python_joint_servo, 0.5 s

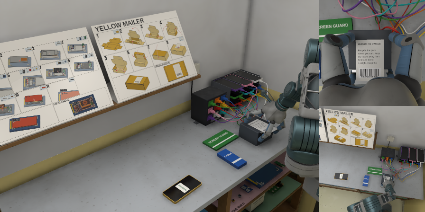R joints 43 107 23 126 -25 12 89, -79 -426 72, -3 -50 -86, -65 66 -37, 128, tips 0 -71 158, 71 0 157, 0 76 156, -78 0 156. Torso joints 577. Base. Camera 1098 218 854, -57 -67 -47, -76 66 -1
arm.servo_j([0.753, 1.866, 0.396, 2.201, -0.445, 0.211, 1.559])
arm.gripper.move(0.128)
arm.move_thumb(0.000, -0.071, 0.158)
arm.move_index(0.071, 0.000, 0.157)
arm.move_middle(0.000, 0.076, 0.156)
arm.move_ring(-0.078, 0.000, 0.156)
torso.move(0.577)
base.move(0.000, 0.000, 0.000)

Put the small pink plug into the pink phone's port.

arm.servo_j([0.786, 1.838, 0.445, 2.138, -0.491, 0.223, 1.507])
arm.gripper.move(0.111)
arm.move_middle(0.000, 0.063, 0.159)
arm.move_ring(-0.063, 0.000, 0.159)
